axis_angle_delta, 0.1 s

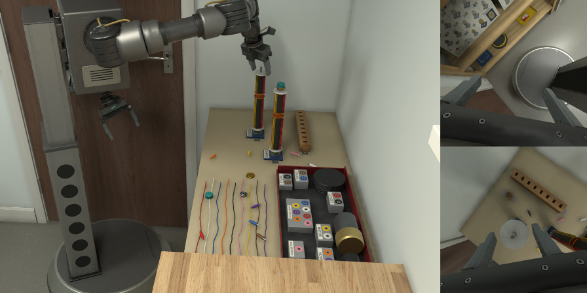R 665 -51 1067, 34 16 -93, 44 -90 0, 64. L 134 106 808, 30 -34 -89, -95 -18 -25, 110. Base. Camera -96 -1647 1814, 30 79 -53, 94 -34 1

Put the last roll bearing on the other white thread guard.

right position: -3.2 -3.0 0.7; rotation: 0.69 -0.73 0.00 1.1; gripper: 4.0
left position: 0.0 0.0 0.0
base: 0.0 0.0 0.0
